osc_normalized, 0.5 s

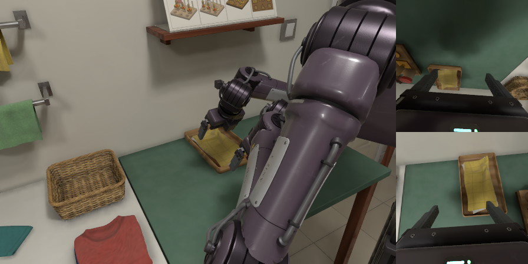R 465 -58 172, 49 -24 -84, -44 -90 0, 110. L 294 24 171, 44 -22 -87, 44 90 0, 110. Base. Camera 17 622 648, 53 -68 -51, -80 -59 -4

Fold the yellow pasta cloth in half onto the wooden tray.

[0.000, -0.011, -0.004, 0.000, 0.000, 0.000, -1.00, 0.000, -0.006, -0.001, 0.000, 0.000, 0.000, -1.00, 0.000, 0.000, 0.000]
